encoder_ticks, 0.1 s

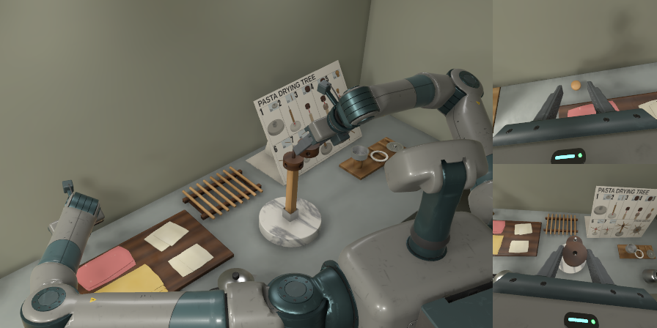R joints 103 24 -74 126 -106 100 87, 562 -23 335, 60 13 -79, 21 -98 0, 57. L joints 85 74 -92 93 -118 55 47, 697 614 103, 57 19 -80, 31 -95 0, 62. Torso joints 653. Base. Camera -448 525 1156, 74 -27 -61, -35 -94 -1
3221,2319,1212,3477,843,3186,3032,57,3018,2888,998,3103,705,2677,2584,62,653,0,0,2048

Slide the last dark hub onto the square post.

3218,2320,1213,3463,845,3180,3020,47,3018,2888,998,3103,705,2677,2584,62,653,0,0,2048
